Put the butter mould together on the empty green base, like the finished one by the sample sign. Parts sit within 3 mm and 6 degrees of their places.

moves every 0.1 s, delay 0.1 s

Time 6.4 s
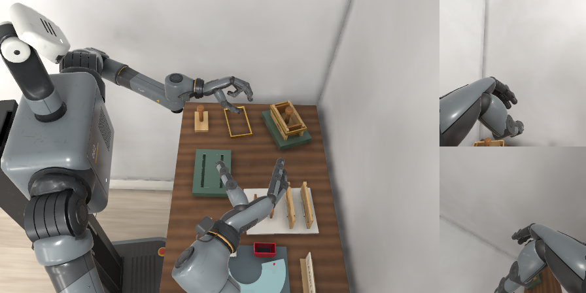C553 R515644349493497600599510508096t517487622i529606624m506607625r482607621e440712279 L523707446573557464432560457030t517477623i526430625m506430624r487460566e399705500

L538529459512505508500r500500501
L538529459512505508500e562508486
L539529458511504509500e561507480
L539528458511504509500e557506474
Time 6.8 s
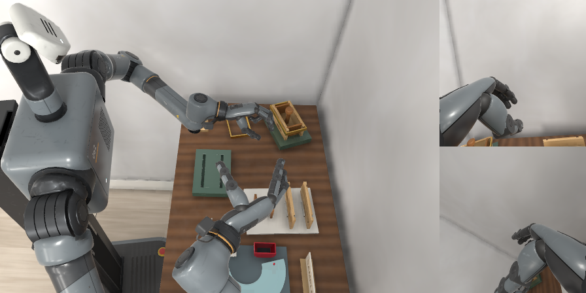C553 R515645349493497600599510508096t517487622i529606624m506607625r482607621e440712279 L540721429564571471423557472034t517478623i526428625m506428624r487460567e426709493

L539528458512505508500e555503469
L538529459512504508500e551500466
L537528459511504508500e548498462
L534525462510504507500e542496461
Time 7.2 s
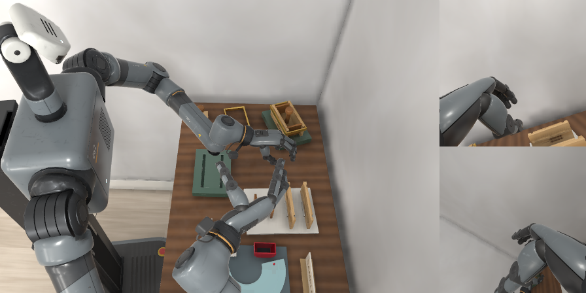C553 R515645349493497600599510508096t517487622i529606624m506607625r482607621e440712279 L557734411553583482415551486034t517478623i526428625m506428624r487460567e449710478

L528521469508503506500e533494465
L519514479505502504500
L511508488503501502500
L504503495
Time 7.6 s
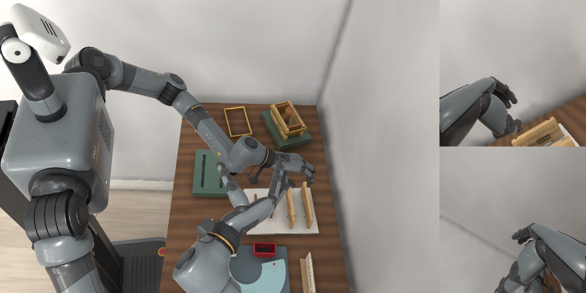C553 R516645348493497600599510508096t517487622i529606624m506607625r482607621e440712279 L567742400546588489411545495034t517478623i526428625m506428624r487460567e459708467

R499499501
hold
hold
L505506501501500505500
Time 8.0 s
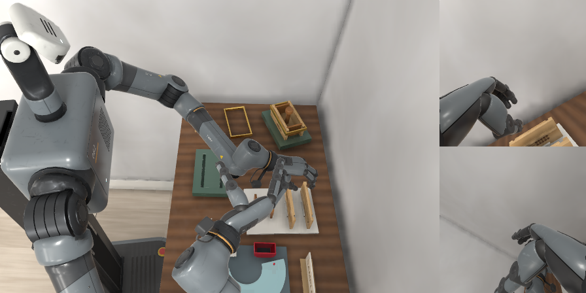C553 R515644349493497600599510508096t517487622i529606624m506607625r482607621e440712279 L568743399545588490411545495034t517478623i526428625m506428624r487460567e459708466

L510513501503500511500
L516521502505500517500
L521529503506499521500
L521534502506499522500
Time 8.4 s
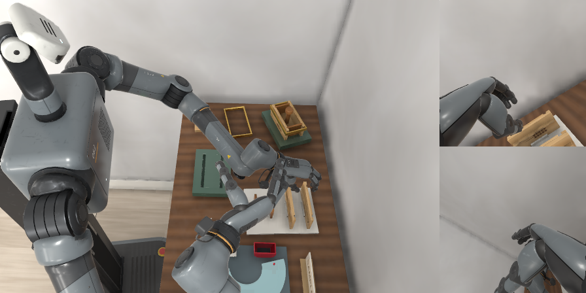C553 R515644349493497600599510508096t517487622i529606624m506607625r482607621e440712279 L572750401527596494404527497034t517478623i526428625m506428624r487460567e467702457

L517536501505499520500e523479453
L510529501503499512500e514484464
L504517502e504495481
L500509502e500500492
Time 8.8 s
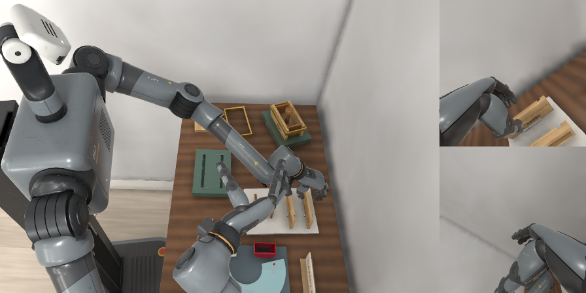C553 R516645348493497600599510508096t517487622i529606624m506607625r482607621e440712279 L578764401504600500400504496034t517478623i526428625m506428624r487460567e474696442

hold
hold
hold
L500503500t500497500i500503500m500502500
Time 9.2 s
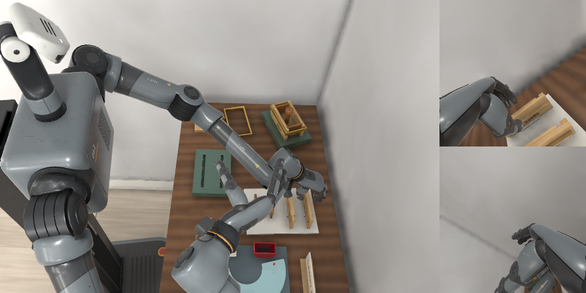C553 R515644349493497600599510508096t517487622i529606624m506607625r482607621e440712279 L578766401504600500400504496034t517478623i526428625m506428624r487460567e474696441

L499506500500499500500t500495500i500505500m500505500
L498510500t500495500
L499511501t500495500i500505500m500505500
L500509500t500496500i500505500m500505500
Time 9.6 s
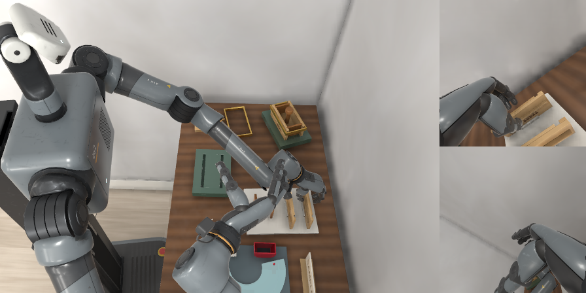C553 R515644349493497600599510508096t517487622i529606624m506607625r482607621e440712279 L577769401504600500400504495025t517474623i525433625m506432624r487460567e473698439

L500506500t500497500i500505500m500505500
Lt500496500i500505500m500505500
Lt500496500i500505500m500505500
Lt500496500i500505500m500505500
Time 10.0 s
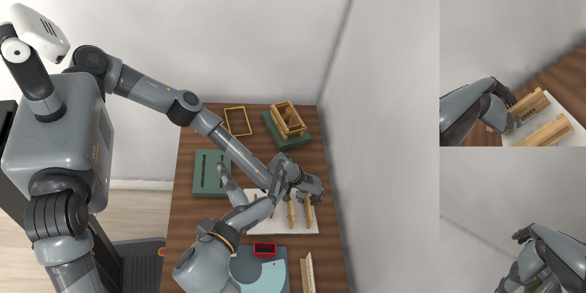C553 R515644348493497600599510508096t517487622i529606624m506607625r482607621e440712279 L578771401504600500400504495015t517469624i525438625m506438624r487460567e473698438

Lt500496500i499506500m500505500
L500500500t500496500i499506500m500505500
Lt500501500i500502500m500505500
L500498500t501488496i500506497m500505497r500500499
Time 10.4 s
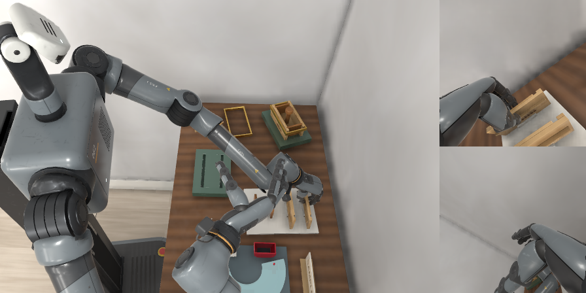C553 R515644349493497600599510508096t517487622i529606624m506607625r482607621e440712279 L578771401504600500400504495007t517467624i524443625m506443625r487460567e473698438

L500495500t503475490i499512495m500510494r500500497
L500489500t505464483i499516492m500513491
L500485500t505467484m500514492r500500497
L500486501t505467484i499517492m500515492r500500497
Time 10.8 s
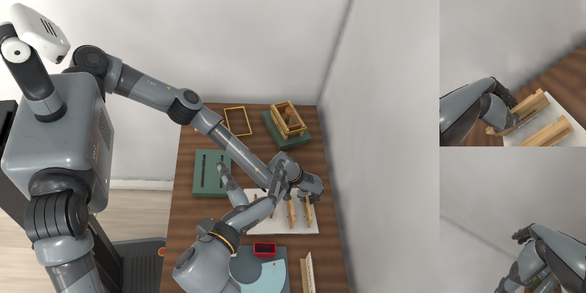C553 R515644349493497600599510508096t517487622i529606624m506607625r482607621e440712279 L578768401504600500400504495004t517464623i524444625m506444624r487460564e473697441

L499490500t505468485r500500497
L500495500i499518492r500500497
L500498500
Lr500500497
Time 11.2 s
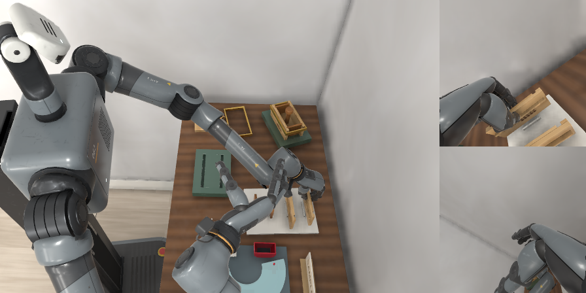C553 R515644349493497600599510508096t517487622i529606624m506607625r482607621e440712279 L578765401504600500400504495004t517464623i524444624m506444624r487460561e473696443

hold
hold
L499488500r500499498
L498476501500502499500
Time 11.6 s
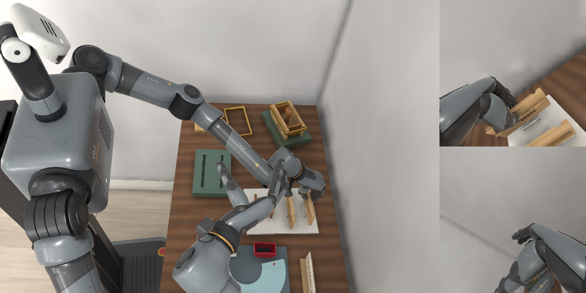C553 R515644349493497600599510508096t517487622i529606624m506607625r482607621e440712279 L577764401504600500400504495004t517464623i524444624m506444624r487460558e474696444

L493467504500508496500e499492537
L486464507499515494500r500498499e494491551
L480470511499522494500
L477481512501526494500
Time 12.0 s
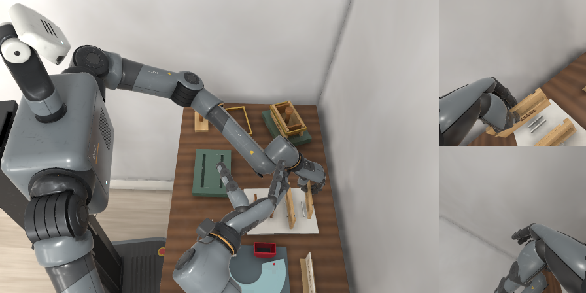C553 R515645348493497600599510508096t517487622i529606624m506607625r482607621e440712279 L574750403511599499401511512004t517464623i524444624m506444624r487458556e471693463

L476490511502527495500
L476493511503528495500
L476496511504528495500
L476498511505528496500
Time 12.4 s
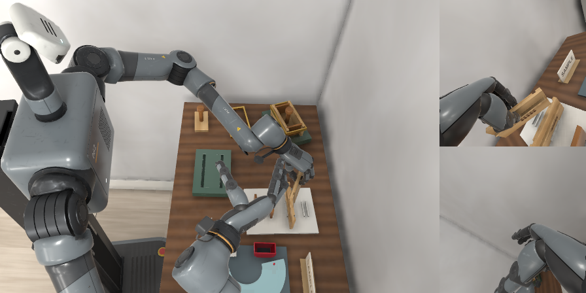C553 R515644349493497600599510508096t517487622i529606624m506607625r482607621e440712279 L564745408519598497416518551004t517464623i524444624m506444624r486457556e465687480

L476498512505528497500
L476499512506528499500
L477500513507528500500
L478500512507527500500
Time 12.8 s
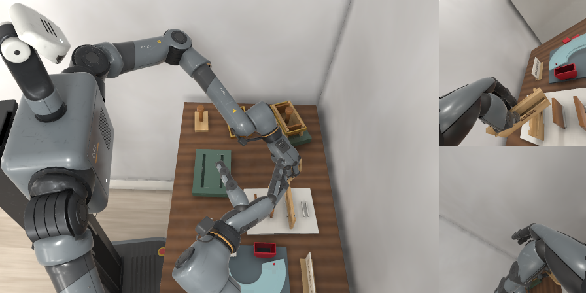C553 R515644349493497600599510508096t517487622i529606624m506607625r482607621e440712279 L553744413522598498445514582004t517464623i524444624m506444624r486457556e464672487

L477500511507527500500
L477500510507528500500
L477501511507528500500
L477501512507528500500
